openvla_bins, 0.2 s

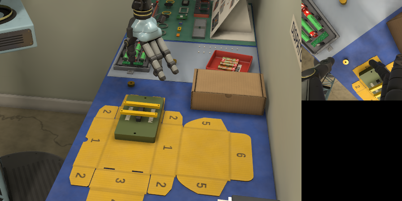R -24 -129 1429, 1 82 57, 67 42 -61, 104, tips 0 -64 176, 30 124 158, 0 63 178, -30 125 157. Base. Camera 1610, 0 -82 -57

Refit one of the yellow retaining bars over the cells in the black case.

127 147 99 127 101 109 209 128 122 128 128 128 128 128 134 128 128 128 128 128 128 128
